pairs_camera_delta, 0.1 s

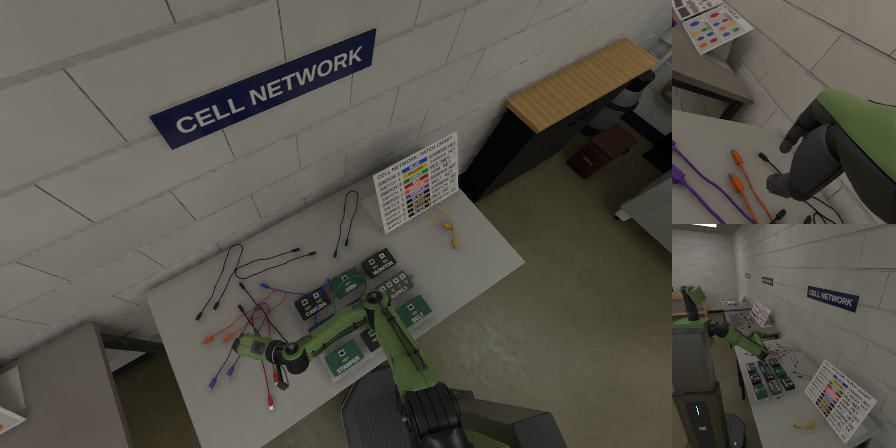R -296 394 1023, -45 21 87, -86 -37 -36, 16, tips 15 25 124, 15 69 125, 6 43 74, -10 40 66. Base. Camera 2116, 2 -42 -91

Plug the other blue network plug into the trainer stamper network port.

position x=+0 y=+10 z=+21 rotation rx=+0.2 ry=-0.1 rz=+0.3 thumb thumb_x=+0 thumb_y=+0 thumb_z=+0 index index_x=+0 index_y=+0 index_z=+0 middle middle_x=+0 middle_y=+0 middle_z=-1 ring ring_x=+0 ring_y=+0 ring_z=+0 | base forward=+0 left=+0 turn_left=+0.0
